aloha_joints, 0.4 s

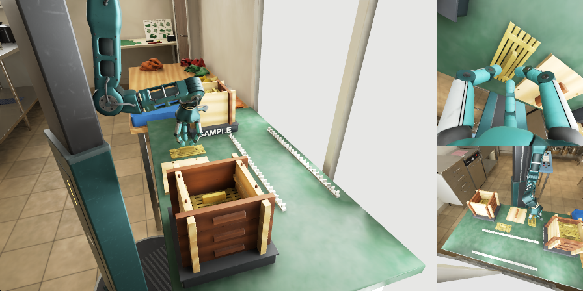R joints 27 -18 116 41 -102 99, 255 -13 58, -11 5 -99, -44 -90 0, 26, tips 0 -27 152, 16 9 152, -16 9 152. Torso joints 826. Base. Camera -263 -769 562, 58 64 -50, 73 -68 -2
[0.479, -0.318, 2.028, 0.710, -1.785, 1.725, 0.17, 0.000, -0.027, 0.152, 0.016, 0.009, 0.152, -0.016, 0.009, 0.152, 0.826, 0.000, 0.000, 0.000]

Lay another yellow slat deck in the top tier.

[0.482, -0.315, 1.973, 0.705, -1.746, 1.684, 0.17, 0.000, -0.027, 0.152, 0.016, 0.009, 0.153, -0.016, 0.009, 0.152, 0.826, 0.000, 0.000, 0.000]
